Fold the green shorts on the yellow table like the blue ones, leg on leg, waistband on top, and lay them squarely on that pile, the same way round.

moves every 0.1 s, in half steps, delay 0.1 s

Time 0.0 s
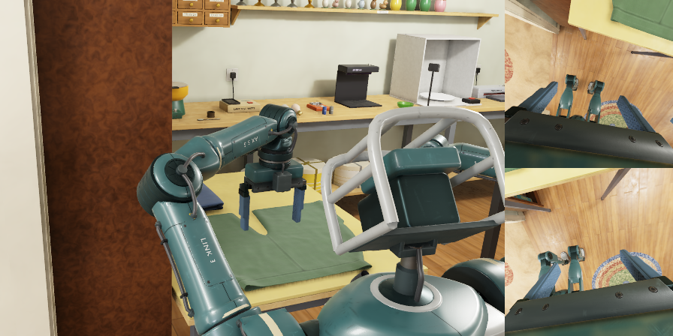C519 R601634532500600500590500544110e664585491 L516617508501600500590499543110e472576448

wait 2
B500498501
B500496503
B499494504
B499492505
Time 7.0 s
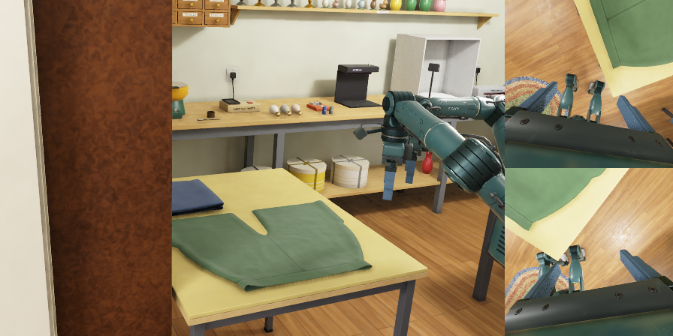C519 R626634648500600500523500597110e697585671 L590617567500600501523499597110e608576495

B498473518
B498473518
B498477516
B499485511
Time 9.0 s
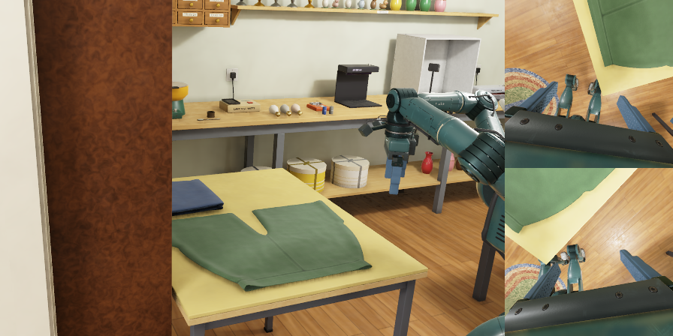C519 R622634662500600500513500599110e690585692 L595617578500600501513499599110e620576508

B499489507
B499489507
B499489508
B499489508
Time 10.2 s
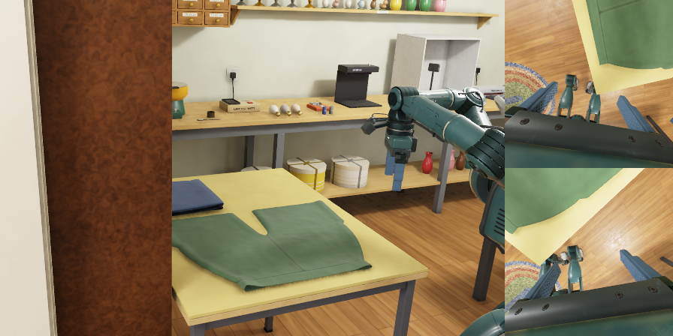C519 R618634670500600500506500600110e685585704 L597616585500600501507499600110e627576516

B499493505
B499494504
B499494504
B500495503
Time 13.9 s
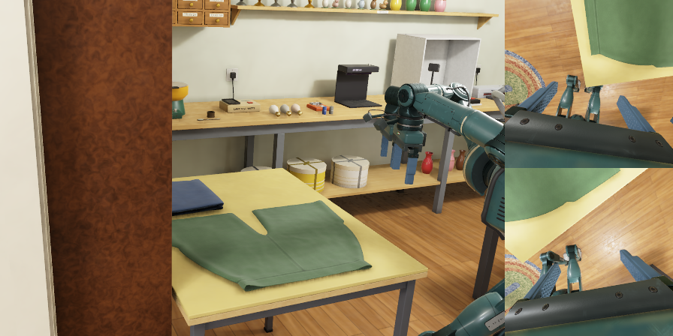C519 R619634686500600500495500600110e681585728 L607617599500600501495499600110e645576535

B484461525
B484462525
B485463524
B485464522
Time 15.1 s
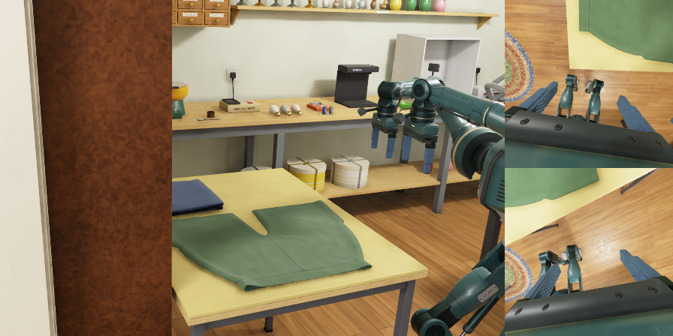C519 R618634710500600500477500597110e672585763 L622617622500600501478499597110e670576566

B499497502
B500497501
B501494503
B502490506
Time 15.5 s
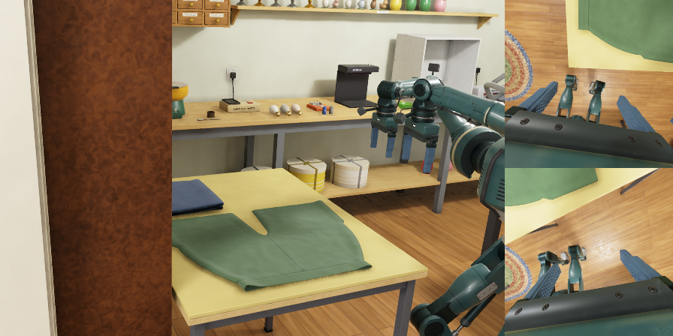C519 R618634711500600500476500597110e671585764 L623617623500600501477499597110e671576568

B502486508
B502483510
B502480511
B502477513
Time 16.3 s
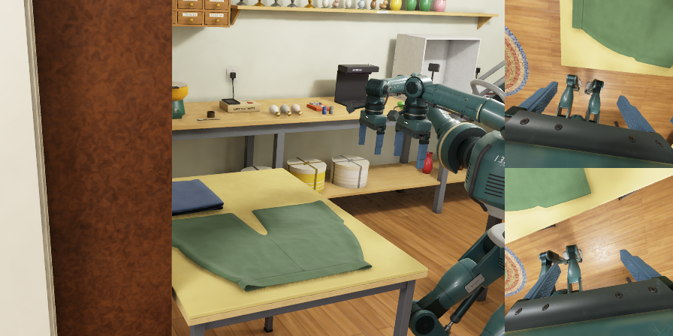C519 R608634719500600500470500595110e658585776 L619616632500600501471499596110e671576579

B505465520
B505464521
B505462522
B505461523
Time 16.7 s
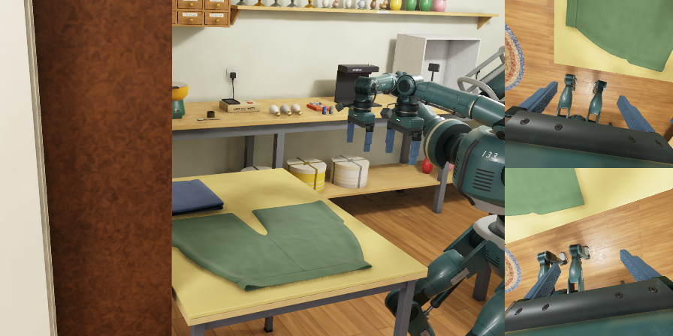C519 R599634726500600500465500594110e645585785 L615616640500600501465499594110e670576590

B505460523
B505460523
B505460523
B505461523
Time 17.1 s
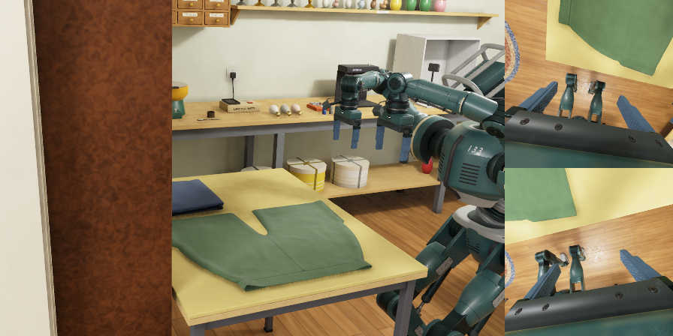C519 R588634734500600500458500591110e630585796 L609617648500600501459499591110e668576602

B505461523
B505462523
B505463522
B504464520
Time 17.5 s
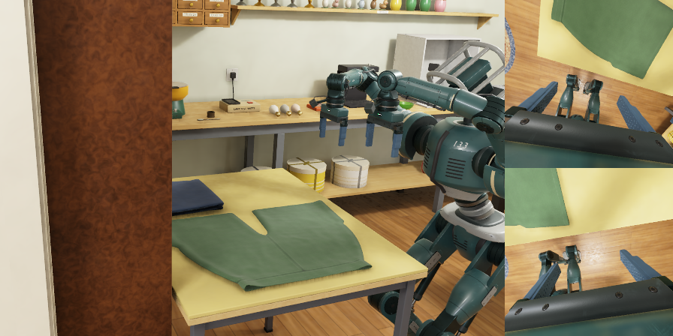C519 R577634740500600500452500588110e615585804 L604616656500600501453499588110e665576614

B504466519
B504469518
B504471517
B503473516
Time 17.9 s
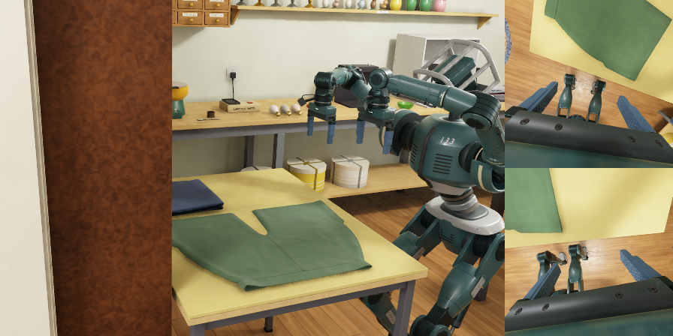C519 R566634745500600500447500585110e601585812 L598616663500600501448499585110e662576625

B502476514
B502480512
B502483510
B502486508
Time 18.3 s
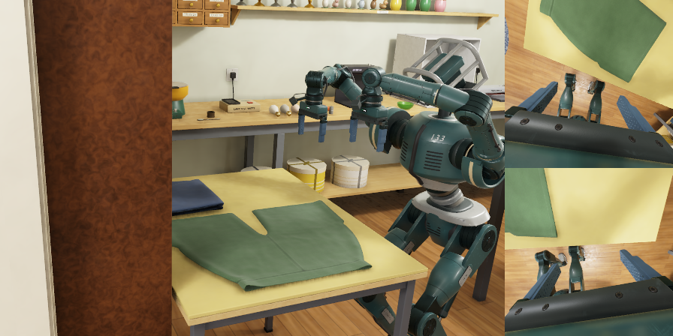C519 R559634748500600500444500583110e590585816 L594616668500600501444499583110e660576632

B501489506
B501492504
B500496503
hold
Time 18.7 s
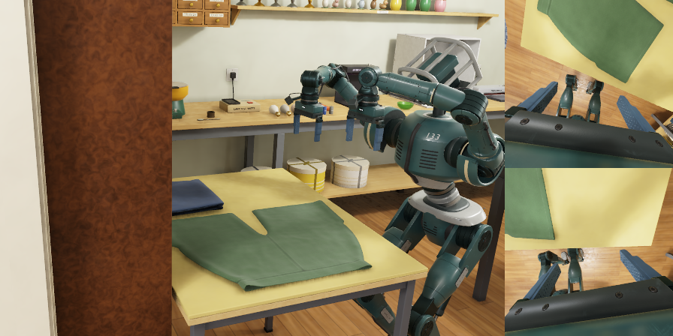C519 R555634750500600500442500582110e585585818 L592616670500600501443499582110e658576636

hold
hold
hold
hold
R498500501
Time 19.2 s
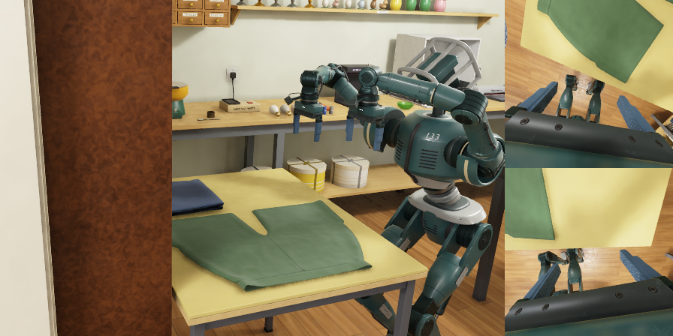C519 R555634749500600500442500581110e585585818 L592617670500600501442499582110e659576636

R493498505498504501500
R489498509496508502500
R482496514493512503500
R476494519491514504500e510514522
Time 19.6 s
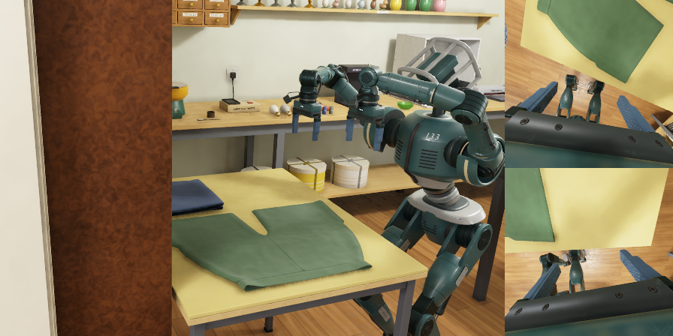C519 R554634751499600498445501583110e585586819 L593617670500600501442499582110e659576636

R471494524489516505500e513516525
R468496527487520506500e512524527
R463498531487524506500e508534529
R461500535485526505500e509538531
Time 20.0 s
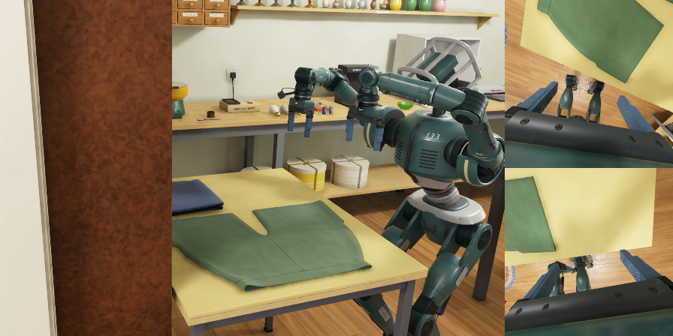C519 R547633756495599490456507590110e587591825 L593617670500600501442499582110e659576636

R459502535482526504500e509544531
R456506534480526504500e506550530
R453512533481526502500e503554527
R452518530480528500500e499558522
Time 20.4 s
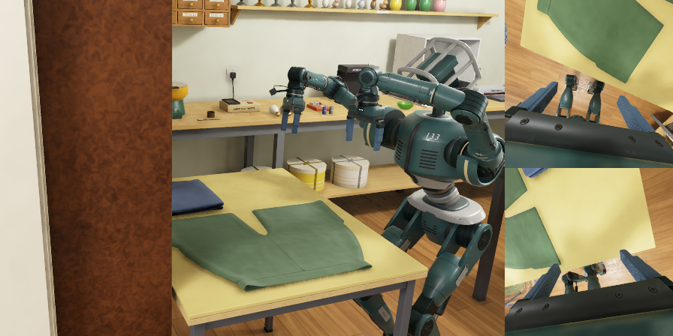C519 R538634763489597478474519595110e589600831 L593616670500600501442499582110e659576636

R451522523478528501500e494562516
R452526514478526501500e490568511
R451530504480522498500e481570502
R452534490481520497500e473566492
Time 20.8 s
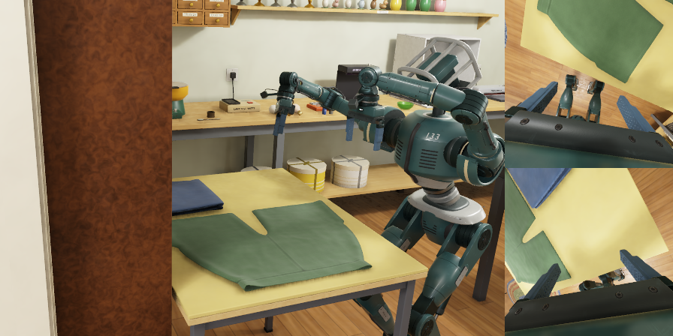C519 R528639768484592465492534594110e588614835 L593616670500600501442499582110e659576636

R453534477483518496500
R454530464483516496500e462560473
R454530450486512497500e459554466
R457524436488508498500e455540456
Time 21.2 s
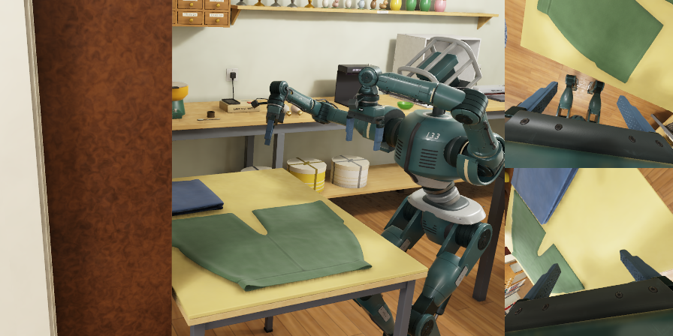C519 R518646762482588456505546589110e581628831 L592616670500600501442499582110e659575636

R461520421491504500500e451530447
R465516410494498501500e449522439
R471516399499492503500e448510431
R478516394503488503500e451498428
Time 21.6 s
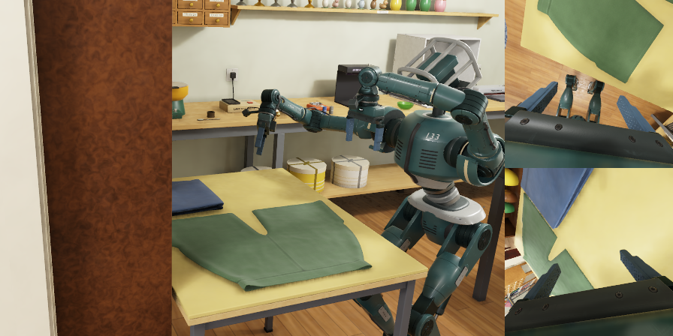C519 R510650744482585451506550586110e571635820 L593616670500600501442499582110e659576636

R486514393507484506500e454488424
R493514398511480506500e461482425
R496512406515478509500e465472426
R496508415516478513500e471464430
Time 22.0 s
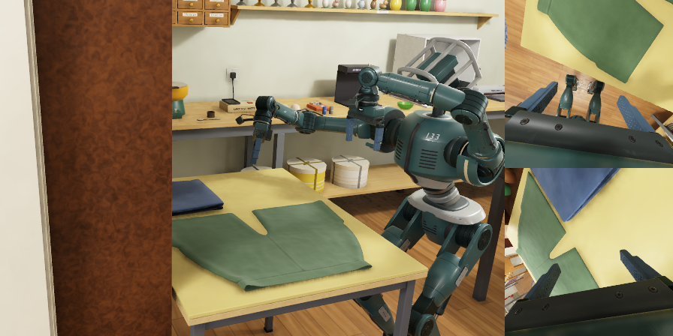C519 R508653722485588455493544589110e561633804 L592617670500600501442499582110e659576636

R496502425517480514500e478460433 Le498498501
R496496436518482516500e484456437
R493492444519484518500e490456443
R491488454519486518500e495454448
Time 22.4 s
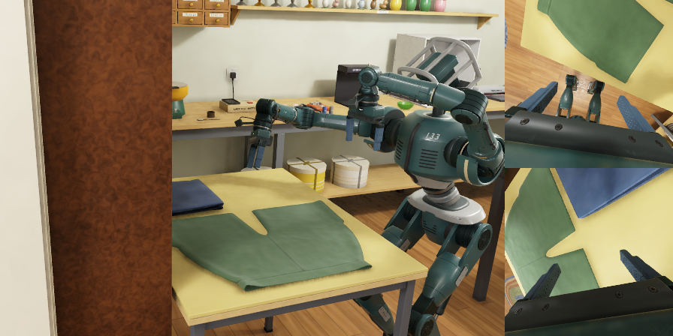C519 R507653707481592465476530592110e556625789 L592617670500600501442499582110e659575636

R490482463519490518500e498454451
R489478470517492519500e499458459
R487480475514492518500e502464464
R486480482513494516500e504466470
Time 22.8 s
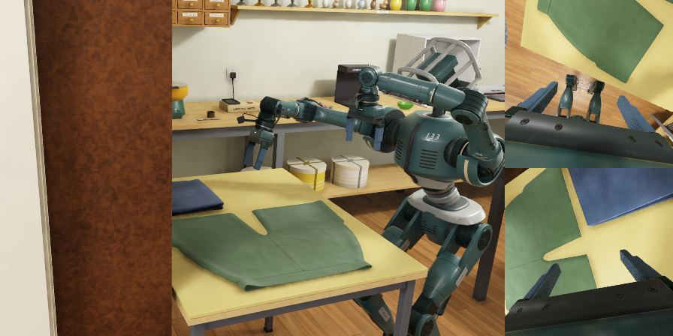C519 R504650699471593475465514593110e555615779 L593616670500600501442499582110e659576636

R487478486513496514500e508466473
R491478489509496511500e506472478
R492484492507496510500e504480485
R492490497505498507500e504484489
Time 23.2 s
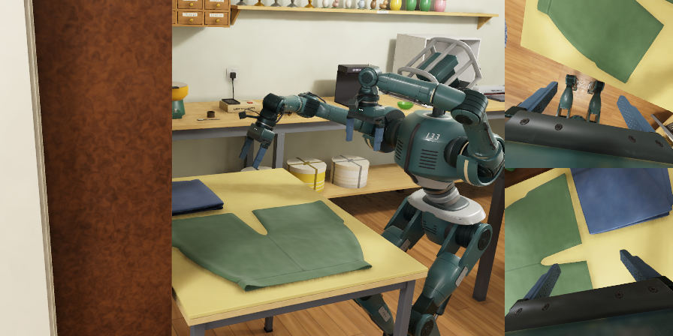C519 R502645696463591482461503592110e556608773 L593616670500600501442499582110e659576636

R497494497e501494493
R499496498501500502500
hold
hold
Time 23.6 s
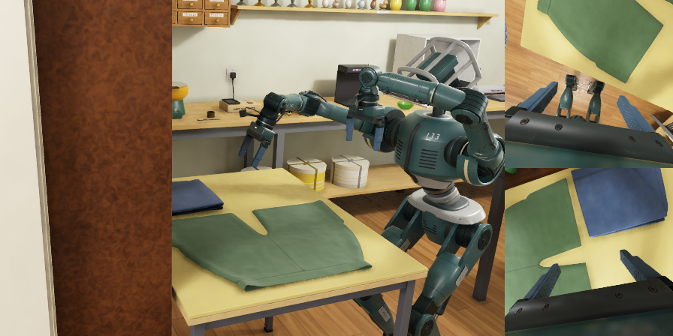C519 R501644696461591483461500592110e557607771 L593616670500600501442499582110e659575636

hold
L497504493
L494508485499502503496
L490514472496502506500
L486518463496504506491
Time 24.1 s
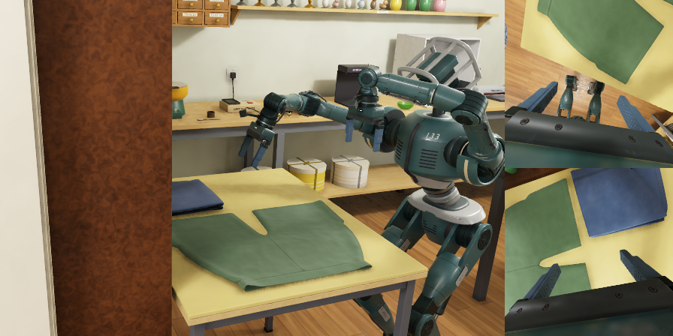C519 R501644696461591483461500592110e557607771 L592617668499600500443499582110e659576635

L480526450495506509500
L474532441494506511485
L474532435492506512500
L474532435492506512491
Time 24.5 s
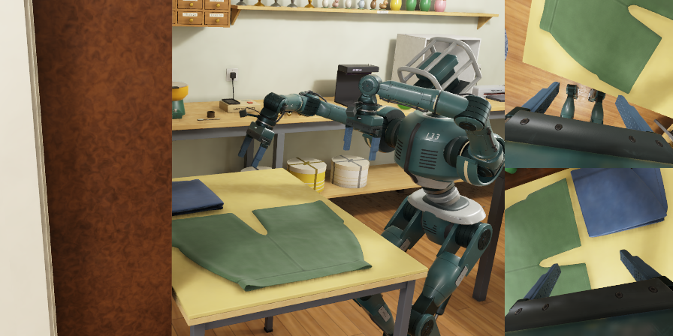C519 R501644696461591483461500592110e557607771 L588622658493600497446499584100e660579630

L474532435492506512500
L474534435494506511494e510518478
L474534435494506511500
L473532433492506512495
